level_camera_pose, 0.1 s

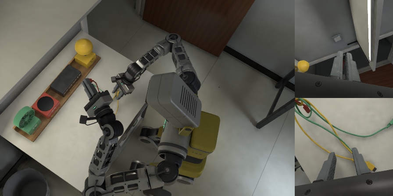R 1 1437 655, -40 88 -27, -55 0 83, 35. L -115 987 493, -52 -9 85, 51 -83 23, 7. Base. Camera 1516, 11 91 41, 99 -12 0
R500859414460588473445500583035 L471747373448491585551417523007 B500500500

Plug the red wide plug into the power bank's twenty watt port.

L471747373448491585551417523000
